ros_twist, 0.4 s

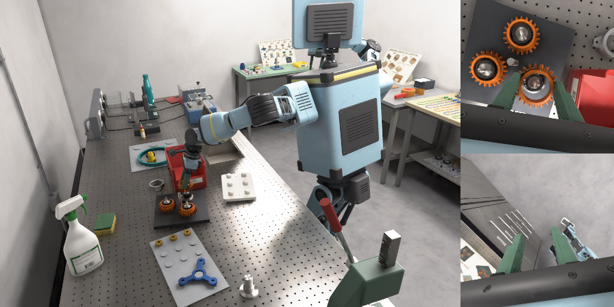R 367 -250 365, 19 -1 -98, -69 -72 -12, 41. L 118 727 106, 13 32 -94, 94 -35 1, 51. Base. Camera -991 1171 833, 76 -46 -46, -54 -84 -5

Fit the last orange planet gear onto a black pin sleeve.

right_twist: {linear: {x: 0.000, y: 0.000, z: 0.000}, angular: {x: 0.00, y: 0.00, z: 0.00}}
right_gripper: {position: 0.041}
left_twist: {linear: {x: 0.000, y: 0.000, z: -0.075}, angular: {x: 0.00, y: 0.00, z: 0.02}}
left_gripper: {position: 0.041}
cmd_vel: {linear: {x: 0.000, y: 0.000}, angular: {z: 0.000}}
